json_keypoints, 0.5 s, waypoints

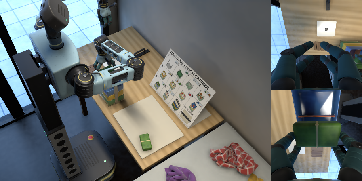R 314 67 1019, 0 -1 -100, -100 0 0, 93, tips 19 -54 132, 19 55 132, -19 48 133, -19 -48 133. L 465 306 1146, 0 0 -100, 2 -100 0, 14, tips 19 15 131, 19 -15 131, -19 -15 131, -19 15 131. Base. Camera -182 -1055 2312, 34 53 -78, 84 -54 0
{"right": {"points": [314.6, 68.2, 1138.9, 370.7, 67.1, 1018.7, 257.7, 67.2, 1019.1], "thumb": [18.9, -53.8, 131.7], "index": [18.6, 55.4, 131.6], "middle": [-18.6, 47.9, 132.7], "ring": [-18.6, -48.4, 132.9]}, "left": {"points": [464.5, 305.4, 1265.9, 464.8, 288.6, 1145.9, 464.3, 322.6, 1146.0], "thumb": [18.6, 15.1, 131.2], "index": [18.6, -15.2, 131.0], "middle": [-18.6, -15.3, 131.2], "ring": [-18.6, 15.4, 131.2]}, "base": [0.0, 0.0, 0.000]}

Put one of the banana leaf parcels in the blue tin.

{"right": {"points": [311.6, 71.3, 1120.0, 360.6, 71.8, 1000.0, 262.5, 70.8, 1000.1], "thumb": [18.9, -49.3, 132.5], "index": [18.6, 47.6, 132.6], "middle": [-18.6, 47.7, 132.1], "ring": [-18.6, -48.6, 132.5]}, "left": {"points": [464.7, 304.1, 1266.1, 465.0, 287.3, 1146.1, 464.5, 321.4, 1146.2], "index": [18.6, -15.2, 130.9], "middle": [-18.6, -15.3, 131.1], "ring": [-18.6, 15.5, 131.1]}}
